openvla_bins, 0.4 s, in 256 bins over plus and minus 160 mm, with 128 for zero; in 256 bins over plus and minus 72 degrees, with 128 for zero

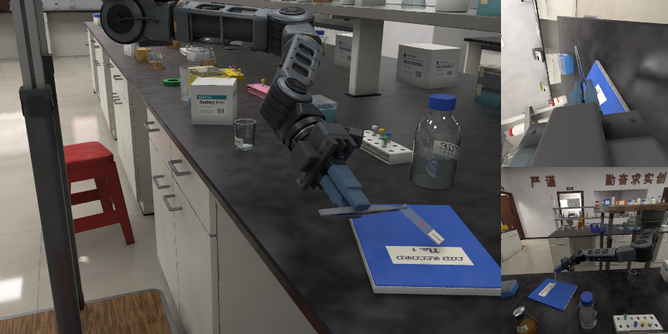R 145 54 695, 39 71 -59, -42 71 57, 8. Camera 375, 0 -94 -34

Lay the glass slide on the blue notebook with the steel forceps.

128 135 130 128 128 128 16
